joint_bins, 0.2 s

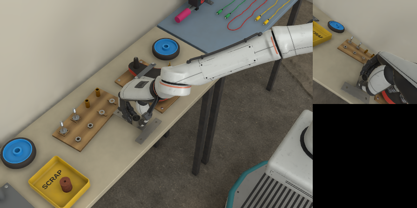R joints -40 18 100 -49 45 53, 595 363 57, -1 0 -100, 100 0 -1, 20, tips 22 46 176, 34 87 178, 8 87 178, -14 57 89, -30 57 79. Torso joints 399. Base. Camera 54 965 1146, 38 -50 -78, -79 -61 0

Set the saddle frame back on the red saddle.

129 121 118 135 144 108 9 128 128 128 128 128 128 128 128 128 128 128 126 128 128 127 128 128 128 128
